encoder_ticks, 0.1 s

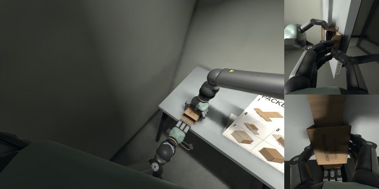R joints 94 25 -124 82 -59 8 -97, 579 -190 36, 0 -1 -100, -42 -91 1, 80, tips 0 -52 145, 23 45 147, 0 45 147, -23 45 146. L joints -4 4 -60 95 36 -13 -1, 478 -138 36, 88 -40 -25, -23 10 -97, 0, tips 0 7 144, 23 -2 143, 0 -8 146, -23 -3 143. Torso joints 786. Base. Camera 127 20 687, 60 18 -78, 28 -96 0
3120,2331,638,2980,1378,2137,945,80,0,-52,145,23,45,147,0,45,147,-23,45,146,2001,2093,1365,3125,2455,1903,2039,0,0,7,144,23,-2,143,0,-8,146,-23,-3,143,786,0,0,2048

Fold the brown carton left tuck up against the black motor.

3120,2334,640,2986,1379,2137,947,65,0,-26,142,23,28,145,0,30,146,-23,30,146,2012,2076,1378,3137,2448,1827,2022,0,0,9,144,23,-1,142,0,-7,146,-23,0,141,786,0,0,2048
